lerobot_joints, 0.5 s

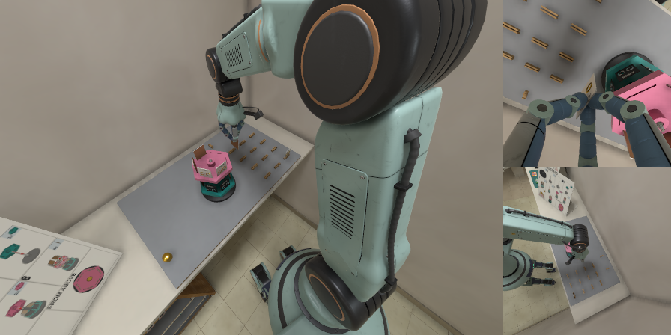R joints -3 12 96 -2 61 -105, 473 22 1067, 4 -1 -100, -32 95 -3, 0, tips 0 -8 147, 7 5 146, -6 5 146. Torso joints 259. Base. Camera 38 176 1498, 52 -27 -81, -46 -89 0
{"j1.pos": -3.2, "j2.pos": 12.1, "j3.pos": 95.9, "j4.pos": -1.5, "j5.pos": 61.1, "j6.pos": -104.7, "grip.pos": 0, "thumb_x.pos": 0.0, "thumb_y.pos": -8.2, "thumb_z.pos": 146.7, "index_x.pos": 6.7, "index_y.pos": 5.1, "index_z.pos": 145.8, "middle_x.pos": -6.0, "middle_y.pos": 4.8, "middle_z.pos": 146.2, "t1.pos": 258.9, "forward.pos": 0.0, "left.pos": 0.0, "turn_left.pos": 0.0}

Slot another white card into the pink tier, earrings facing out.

{"j1.pos": -13.0, "j2.pos": 11.8, "j3.pos": 91.5, "j4.pos": -3.5, "j5.pos": 67.0, "j6.pos": -126.3, "grip.pos": 0, "thumb_x.pos": 0.0, "thumb_y.pos": -1.1, "thumb_z.pos": 143.3, "index_x.pos": -0.5, "index_y.pos": 0.2, "index_z.pos": 141.6, "middle_x.pos": 0.4, "middle_y.pos": -0.3, "middle_z.pos": 142.1, "t1.pos": 258.9, "forward.pos": 0.0, "left.pos": 0.0, "turn_left.pos": 0.0}
